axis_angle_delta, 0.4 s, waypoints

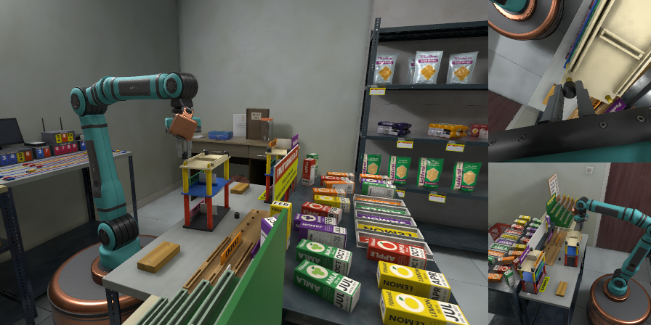R 461 176 271, 0 1 -100, 19 98 0, 20. Base. Camera 1304 -169 458, -79 56 -24, 57 82 1

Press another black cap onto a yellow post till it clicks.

position: -0.1 0.0 -1.8; gripper: 0.0
base: 0.0 0.0 0.0
